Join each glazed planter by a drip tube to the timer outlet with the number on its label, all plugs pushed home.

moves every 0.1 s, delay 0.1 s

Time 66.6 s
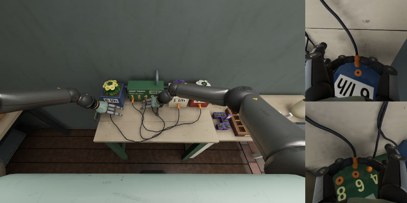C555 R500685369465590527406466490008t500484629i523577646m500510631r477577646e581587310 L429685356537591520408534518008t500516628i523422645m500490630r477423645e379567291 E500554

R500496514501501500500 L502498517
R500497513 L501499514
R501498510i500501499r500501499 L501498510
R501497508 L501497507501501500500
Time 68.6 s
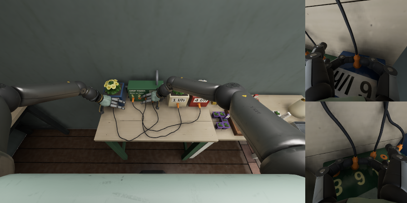C554 R500684382465590527407467488007t500485629i523578645m500510630r477578645e572586316 L431685371536591522407533515007t500515628i523422645m500490629r477422645e387570301 E500554

R501497506 L502496507
R501498499 L501498500e495495497
R501499494 L501499495
R501499494 L501499494
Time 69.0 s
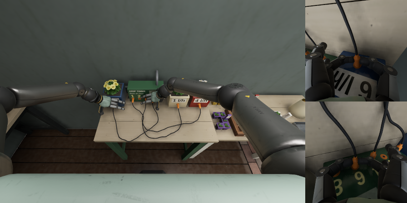C555 R500684379464589528407466488007t500485629i523578645m500510630r477578645e576585312 L431685368536590524407534515007t500515628i523422645m500490629r477422645e384569297 E500554

hold
hold
Rt500518487m500472478 Lt500483489m500526480
Rt500507496m500488494 Lt500494497m500511495
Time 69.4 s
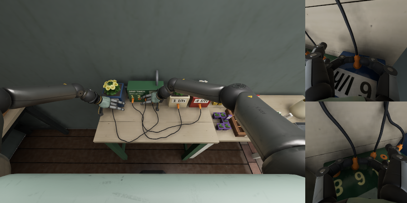C555 R500684378464589529407466488007t500485629i523578645m500510630r477578645e577585311 L431684366537590524407534516007t500516628i523422645m500491629r477422645e383568295 E500554

R501499495t500499500m500499500 Lt500501500m500501500
Rm500499500 Lm500501500
Rt500500499m500500499 Lt500500499m500500499
Rt500500499m500500499 Lt500500499m500500499
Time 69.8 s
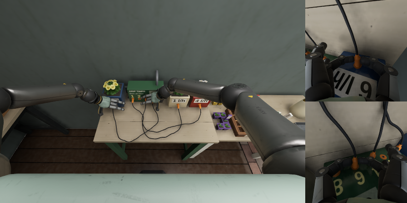C555 R500684377464589529407466488011t500483630i523578645m500511632r477578645e577585311 L431684366537590524407534516011t500518629i523422645m500489631r477422645e383568295 E500554

Rt500498499i500502499m500502499r500502499 Lt500502499m500498499
Rt500494499i500509495m500508499r500509496 Lt500506500i500492496m500492499r500492496
Rt500490500i500516491m500511499r500516491 Lt500509500i500485491m500488499r500486492
Rt500493500i500517490m500509500r500514492 Lt500507501i500481488m500490500r500481488
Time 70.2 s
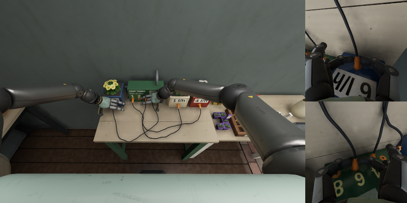C555 R500684377464589528407466488017t500480628i523582642m500515630r477583643e577585311 L431685366537590524407534516018t500521628i523418643m500485630r477418644e383568295 E500554

Rt500497500r500513492 Lt500502501i500485490m500495501r500485489
Rt500501500i500509493r500509493 Lt500499501i500489492r500489491
R502497498i500507495r500508494 L501497499i500494495r500493495
R505490495r500504496 L500495498i500496497
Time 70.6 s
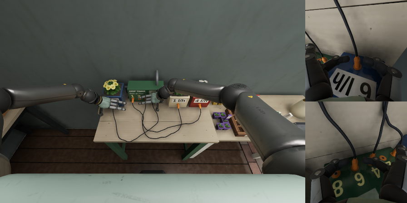C555 R500684377464589528407466488029t500475628i523598633m500522631r477599633e577585311 L431684366537590524407534516029t500525629i523400632m500478631r477401632e383568295 E500554

R508482490i500503497 L498492497r500498498
R515478482501501498500i500501499r500504497e524485499 L497490495
R522476475501502496500 L497488495
R531475475501503494500 L497486494500500501500
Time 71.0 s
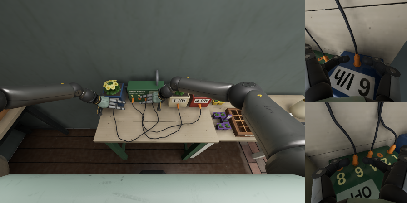C555 R505677372467589530406469489028t500476628i523602629m500522631r477600631e588580310 L430682365537590524407534516028t500524629i523397629m500478631r477398630e381566293 E500554

R537477477501503493500 L497483496501499502500r500499500
R541479483501502494500 L499480497501498504500
R545479489500502494500 L501478499502497506500
R546481494500503494500e527481490 L503477500502497506500
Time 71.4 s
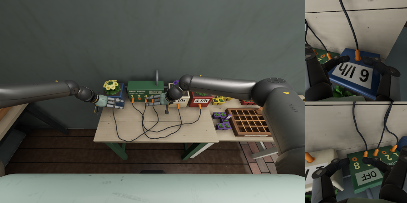C555 R521667364476591533403478492028t500476628i523603629m500522631r477603629e603573306 L428674364532591526405529514028t500524629i523397629m500478631r477397629e378561291 E500554

R546482497501503494500 L503477501502497507500
R546483500501502494500 L502478502502497507500
R547484502501502495500 L502479503503497507500
R546485503501502495500 L502480504503497507500e506487508
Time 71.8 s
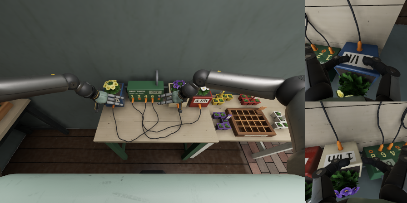C555 R542659363486593535401486495028t500476628i523603629m500522631r477603629e614566300 L429665365522593530402519511028t500524629i523397629m500478631r477397629e377556291 E500554

R548485505501502495500e518486487 L503479505502497507500
R547486506500502495500e516485488 L503480505502496507500
R546487507501502495500 L503481505502496506500
R545489507501502495500 L502483505502497506500
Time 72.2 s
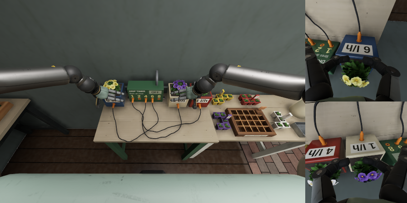C555 R562653366493593536400493498028t500476628i523603629m500522631r477603629e622560293 L429656368510593535401508506028t500524629i523397629m500478631r477397629e379550294 E500554

R543488507501502496500 L502483506502498505500
R538490506501501497500 L502485505501498504500
R532492505500501498500 L501487504501498503500
R526494505500501498500 L501490503501499502500
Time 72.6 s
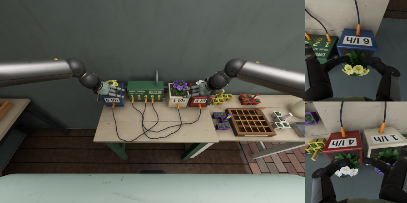C555 R580649369499593537400498500028t500476628i523603629m500522631r477603629e627558287 L430650371503593537400502503028t500524629i523397629m500478631r477397629e382547296 E500554

R521494504 L501493503
R511496502 L500496502500500501500
hold
R499499499
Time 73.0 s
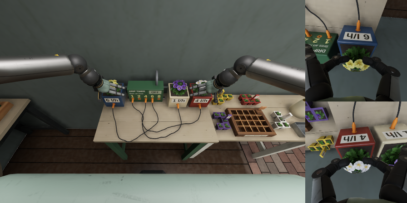C555 R587647371500593537400500501028t500476628i523603629m500522631r477603629e629557286 L430647372500593538400500502028t500524629i523397629m500478631r477397629e383546297 E500554

hold
hold
L500499498
R499499498
R498499498
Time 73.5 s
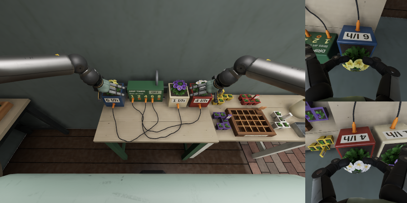C555 R587647370500593537400500501028t500476628i523603629m500522631r477603629e629557286 L430647372500593537400500502028t500524629i523397629m500478631r477397629e383546297 E500554

hold
hold
hold
Lt500503503m500497503
Lt500521510m500479511
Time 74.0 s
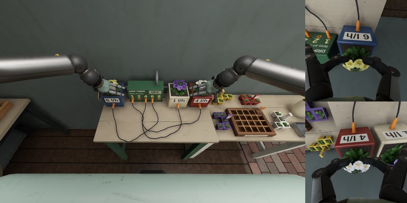C555 R587647370500593537400500501028t500476628i523603629m500522631r477603629e629557286 L430647372500593537400500502029t500524629i523397629m500477631r477397629e383546297 E500554

Lt500549510m500449511
Lt500567497i500500499m500431497r500500499
Lt500560487i500500499m500440486r500500499
Lt500539485m500465485
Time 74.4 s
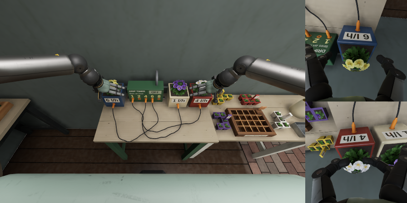C555 R587647370500593537400500501028t500476628i523603629m500522631r477603629e629557286 L430647372500593537400500502126t500582637i523400631m500412637r477399631e383546297 E500554

Lt500521488
hold
hold
Rt500497503m500503502 Lr500496496
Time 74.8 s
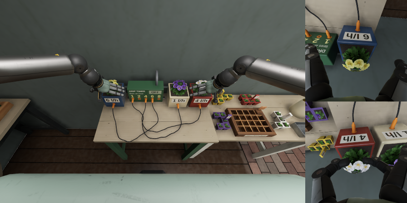C555 R587647370500593537400500501028t500476629i523603629m500522631r477603629e629557286 L430647372500593537400500502126t500602625i523402633m500398629r477401633e383546297 E500554

Rt500479511m500521511
Rt500450510m500552511
Rt500434499i500500499m500570498
Rt500441489m500560487r500499500
Rt500462485i500500499
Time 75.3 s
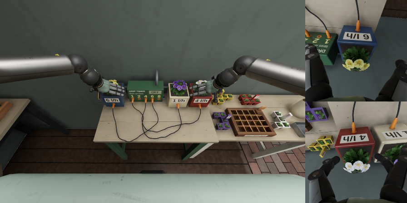C555 R587647370500593537400500501126t500427640i523602629m500580641r477603629e629557286 L430647372500593537400500502126t500602625i523402633m500398629r477402633e383546297 E500554

Rt500479487
Rr500501499
hold
R500501500t500502503i500496503m500496502r500496503 L499501500t500496503i500500498m500504502r500500498
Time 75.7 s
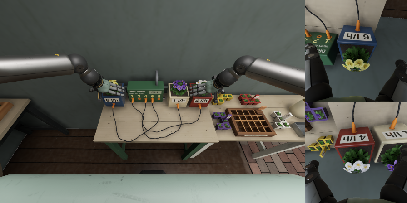C555 R587647370500593537400500501126t500399626i523601630m500602629r477602629e629557286 L430647372500593537400500502126t500602625i523402633m500398629r477402633e383546297 E500554

R501505503t500507507i500492505m500492505r500492505 L499506503t500493507i500504501m500508505r500504501
R502509505t500511509i500489507m500489506r500489507e494502507 L499510505t500490509i500508503m500511507r500508503
R503511506t500512510i500488508m500489507r500488508e494503507 L499511506t500489510i500508504m500511507r500508504
R503511506501500499500t500512509i500489507m500489507r500489507e495504506 L499511506t500494505i500508505m500505503r500508505
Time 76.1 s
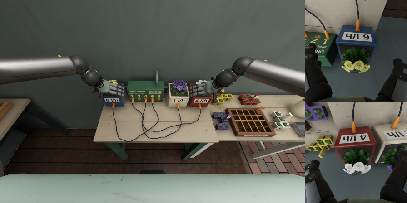C555 R588651372500593537400500501126t500405632i523592635m500593634r477594634e627559288 L430651374500593537400500502126t500596631i523407635m500406634r477407635e385548299 E500554

R502511505t500509507i500493505m500494504r500490506 L499511506500499499500t500494505i500503502m500503502r500503502
R501509504t500505503i500495503m500495503r500493504 L499510505t500497502
R501509503t500504502m500498501r500498501 L499510504t500492505i500503502m500504503r500503502
R500507503500499500500t500515507i500491504m500492504r500493504 L499509503t500498501i500502501r500502501
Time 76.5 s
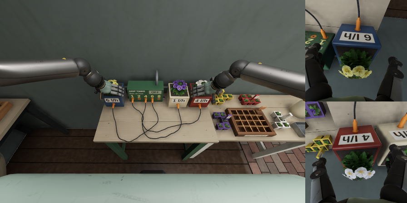C555 R589655375501593538400501501126t500415639i523584641m500585640r477583641e626560289 L430656377501593537400501501126t500590636i523412638m500411637r477412638e386551301 E500554

R500506502t500501501i500499501m500499501r500499501 L499507503
R500506502t500504502i500497501m500498501r500498501 L500506502
R500506501t500516506i500492504m500492504r500491504 L500505502
R500505501t500496498i500502499m500500501r500502499 L500506501
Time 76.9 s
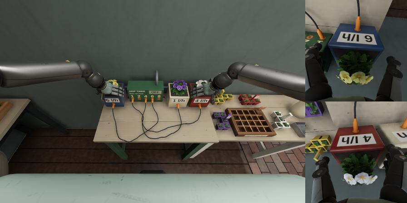C555 R588658377500593537400500500126t500421642i523580643m500582642r477580643e624562290 L429659378501593537400501501126t500588638i523414639m500414640r477414639e388553302 E500554

R500505502m500502500r500503499 L500506501
R500506502t500489495 L500506501
R500506502t500494497i500502499 L500506502
R500504501t500498499 L500504501
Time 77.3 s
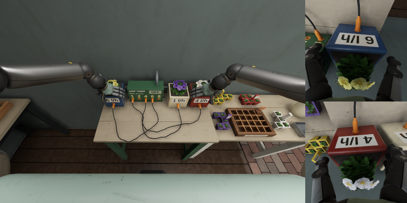C555 R589661378500593538400500500126t500417641i523583642m500582642r477581643e623563291 L430662379501593537400501501126t500588637i523414639m500414640r477414639e389555303 E500554

hold
Ri500499501
hold
Ri500498501
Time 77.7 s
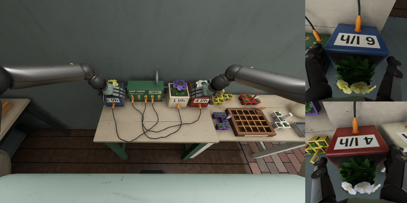C555 R588662378500593538400500500126t500416640i523584641m500582642r477582642e623563292 L430663380501593537400501501126t500588637i523414639m500414640r477414639e389555303 E500554

hold
Ri500497501
L499499499
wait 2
Ri500498501
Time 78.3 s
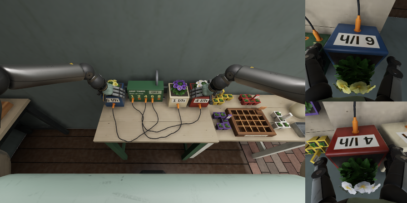C555 R588662378501593538400501500126t500416640i523583641m500582642r477582642e623563292 L429663380501593537400501501126t500588637i523414639m500414640r477414639e389555303 E500554

hold
Rt500503502i500499501m500496502r500497502 Lt500498501i500501501m500502501r500501501
Rt500506504i500501500m500493504r500494504 Lt500495503i500504503m500506503r500504503
Rt500509504m500489504r500491504 Lt500491505i500508505m500509505r500508505
Rt500512504m500499501r500489503 Lt500489506i500510506m500511506r500511506
Rt500512502r500498501 Lt500490505i500512505m500510504r500512505
Rt500513505i500489504m500490504r500490504 Lt500492503i500499499m500497498r500511503
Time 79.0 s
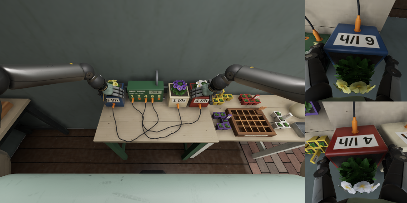C555 R588662378500593538400500500126t500423644i523583642m500580643r477577644e623563292 L430663380501593537400501501126t500580642i523420643m500422644r477422644e389555303 E500554

Rt500529508i500479508m500476508r500477508 Lt500504498i500499500m500498499r500497499
Rt500545507i500471509m500466509r500466509 Lt500487505i500507503m500507503r500504502
R501500499i500476508m500470508r500469508 Lt500469509i500520508m500518507r500515506
Rt500547506i500478507 Lt500454508i500527508m500526508r500525507
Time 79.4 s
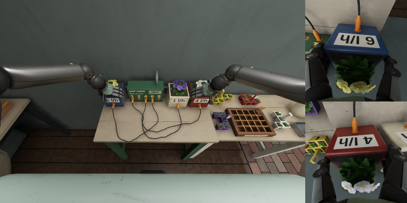C555 R588662378500593538400500500126t500424644i523578643m500577645r477576646e623563292 L429663380501593537400501501126t500578643i523420643m500422644r477423644e389555303 E500554

Ri500479507
R501501499 Lt500454507i500527508m500527507r500526507
hold
hold
hold
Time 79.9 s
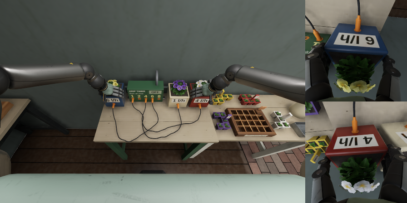C555 R588662378500592538400500500126t500424644i523578643m500577645r477576646e623563292 L429663380501593538400500501126t500577644i523423644m500423644r477424645e389555303 E500554

R501501492 L499501494500501500500
R501500485 L499501489
R501500478 L498500483499502500500
R501500471 L498500477
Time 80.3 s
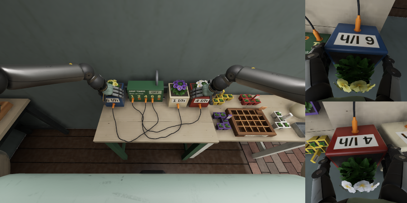C555 R588661376500592539400500500126t500424644i523578643m500577645r477576646e625563287 L429662378501592538400500501126t500577644i523423644m500423644r477424645e387554300 E500554

R501499467t500548506i500476507m500473507r500472507 L497500473499502500500e493499494
R501500465 L497500471499502500500e492498494
R501500466 L497500471499502500500e492499494
R501500469 L498500473499502500500
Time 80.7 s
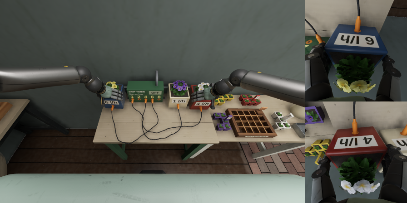C555 R589662366500592539400500500126t500424644i523578643m500577645r477576646e630563281 L429662371502592538400500504126t500577644i523423644m500423645r477424645e383553295 E500554

R500499475499500500500 L498500478499502500500
R500500478 L498500481
R500500483 L499499486499501500500
R499500487498500500500 L499499488
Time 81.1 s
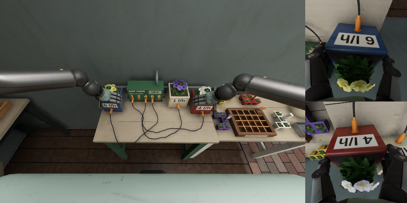C555 R589661360500592539400500501126t500424644i523578643m500577645r477575646e632562277 L428662366502592538400500506126t500577644i523423644m500424645r477425645e381553294 E500554

hold
hold
hold
R500499496500500500500t500534507i500483506m500481506r500481505e496497506 L499499497t500467508i500519506m500518506r500518505
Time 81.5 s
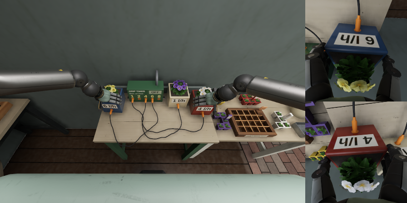C555 R589661360501592539400500501126t500424644i523578644m500577645r477575646e632562278 L428662366503593538400500506126t500577644i523423644m500424645r477425645e381553294 E500554

R500499500t500510503i500495502m500495502r500495502e496497507 L499499499t500491503i500505502m500505502r500505502
Rt500499500i500501500m500501500r500501500e496500506 L499499500t500501500i500499500m500499500r500499500
hold
Ri500500499m500500499r500500499 Li500501500m500500499r500500499
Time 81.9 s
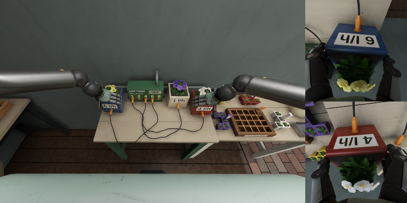C555 R589662361500592539400500501126t500422643i523580643m500579644r477577645e632562281 L428662367503593537400500506126t500579643i523420643m500421644r477423645e381553296 E500554

Rt500500501m500500499r500500499 Lt500500501i500501500m500500499r500500499
Rt500498499i500502498m500503498r500503498 Lt500502499i500498498m500497498r500497498
R500497499t500492495i500508495m500507495r500508495 L499497499t500508495i500493495m500492495r500492495
R499491496t500489492i500513492m500509494r500509495 L499491496t500510492i500489492m500489493r500490494
